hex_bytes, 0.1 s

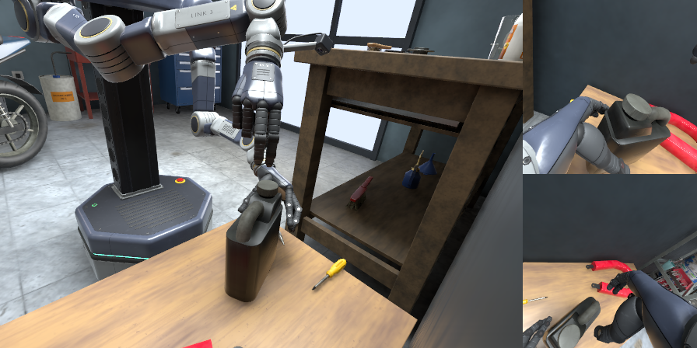R 18 152 415, 0 100 0, -2 0 -100, 68, tips 15 5 124, 24 88 125, 6 88 125, -10 40 66, -22 39 60. L 40 334 480, -32 50 -81, -93 0 37, 96, tips 15 12 123, 21 -105 125, 4 -107 125, -13 -107 121, -28 -105 102. Camera 453, 4 43 90, 100 -8 0

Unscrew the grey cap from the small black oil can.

800800800800800800497800800800800800800800800800800800800800800800800800800800800800000800800800800800800800800800800800800800800800
